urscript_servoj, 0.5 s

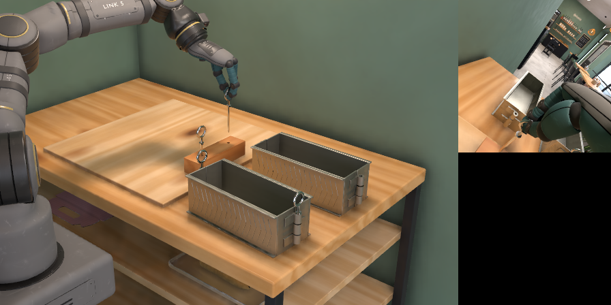R joints -58 63 -84 74 19 75 85, 558 -7 153, 17 -16 -97, -5 -99 15, 0, tips 12 34 104, 18 41 105, 3 44 105. Torso joints 500. Base. Camera -358 -805 600, 68 59 -43, 66 -75 0
servoj([-1.0116, 1.0928, -1.4735, 1.2936, 0.3243, 1.3038, 1.4888])
rq_move(255)
set_thumb([0.012, 0.034, 0.104])
set_index([0.018, 0.041, 0.105])
set_middle([0.003, 0.044, 0.105])
set_torso([0.500])
set_base([0.000, 0.000, 0.0000])

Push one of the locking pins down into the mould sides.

servoj([-0.9240, 1.0735, -1.4753, 1.2343, 0.3083, 1.3344, 1.4548])
set_thumb([0.013, 0.040, 0.103])
set_index([0.017, 0.038, 0.104])
set_middle([0.004, 0.043, 0.105])
